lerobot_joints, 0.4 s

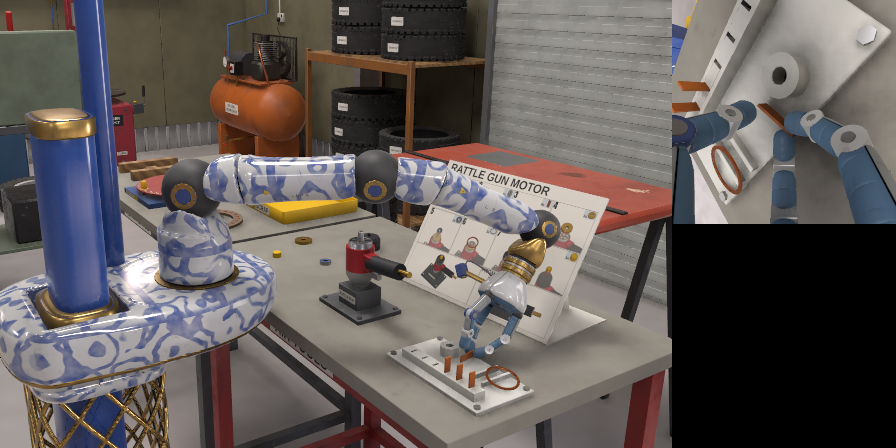R joints 40 79 19 38 -41 100 -31, 437 -372 25, -64 -6 -77, 76 9 -64, 18, tips 0 -33 146, 9 4 148, -7 4 147. Torso joints 588. Base. Camera -423 -1263 637, 51 81 -30, 85 -53 0
{"j1.pos": 39.6, "j2.pos": 78.6, "j3.pos": 19.3, "j4.pos": 38.1, "j5.pos": -41.3, "j6.pos": 99.9, "j7.pos": -30.5, "grip.pos": 12, "thumb_x.pos": 0.0, "thumb_y.pos": -32.7, "thumb_z.pos": 146.4, "index_x.pos": 9.4, "index_y.pos": 3.7, "index_z.pos": 147.7, "middle_x.pos": -6.7, "middle_y.pos": 4.1, "middle_z.pos": 146.9, "t1.pos": 588.4, "forward.pos": 0.0, "left.pos": 0.0, "turn_left.pos": 0.0}

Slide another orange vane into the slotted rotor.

{"j1.pos": 39.7, "j2.pos": 77.1, "j3.pos": 19.3, "j4.pos": 38.8, "j5.pos": -41.0, "j6.pos": 100.6, "j7.pos": -30.8, "grip.pos": 13, "thumb_x.pos": 0.0, "thumb_y.pos": -33.0, "thumb_z.pos": 146.3, "index_x.pos": 9.2, "index_y.pos": 6.6, "index_z.pos": 147.2, "middle_x.pos": -3.1, "middle_y.pos": 5.5, "middle_z.pos": 145.4, "t1.pos": 588.4, "forward.pos": 0.1, "left.pos": 0.0, "turn_left.pos": 0.0}
